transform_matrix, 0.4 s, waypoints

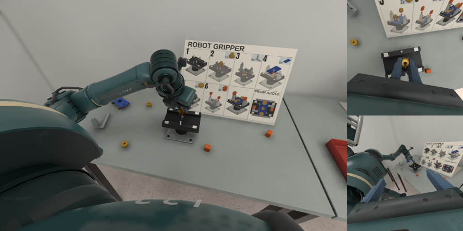R 280 -302 363, 17 97 -19, 98 -18 -5, 110. L 450 232 131, 44 -2 -90, -6 -100 0, 17. Base. Head 33 45. Camera 98 44 484, 60 38 -70, 54 -84 0
right matrix: 0.082 0.982 0.168 0.280 0.176 -0.180 0.968 -0.302 0.981 -0.050 -0.188 0.363; gripper: 0.110
left matrix: 0.896 -0.055 0.441 0.450 -0.049 -0.998 -0.025 0.232 0.441 0.001 -0.897 0.131; gripper: 0.017
base: 0.000 0.000 0.000
head: 0.571 0.781

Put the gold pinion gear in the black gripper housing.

left matrix: 0.899 -0.063 0.434 0.449 -0.058 -0.998 -0.025 0.232 0.434 -0.003 -0.901 0.120; gripper: 0.010
